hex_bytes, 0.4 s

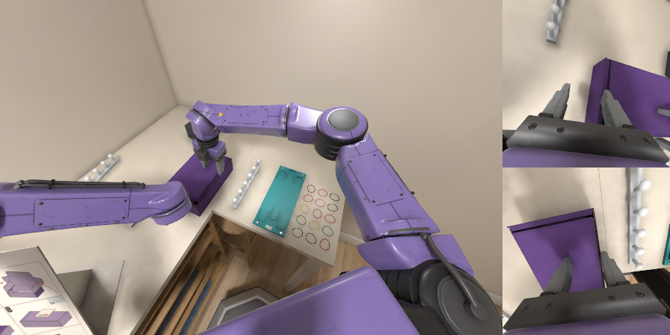R -136 500 423, -4 100 2, 90 4 -44, 53. L -251 514 274, -37 84 40, 42 -23 88, 59. Base. Head -18 50. Camera 594, 0 77 64, 100 0 0

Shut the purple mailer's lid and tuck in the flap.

7FE80B89E7498018007027FB8047FA7F87EB811601800800800800800
